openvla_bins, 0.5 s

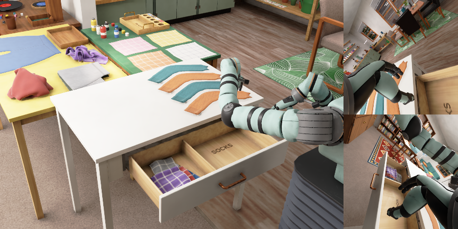R 441 26 1529, -9 84 54, -100 -6 -7, 52, tips 13 7 104, 18 71 105, 3 71 105. L 301 -104 1720, 1 80 60, -44 54 -71, 52, tips 13 -7 104, 18 -72 105, 3 -72 105. Base. Camera 1853, 2 -84 -55

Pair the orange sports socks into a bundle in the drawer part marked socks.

128 128 128 128 128 128 164 128 128 128 128 128 128 128 128 128 128 128 128 128 128 128 164 128 128 128 128 128 128 128 128 128 128 100 128
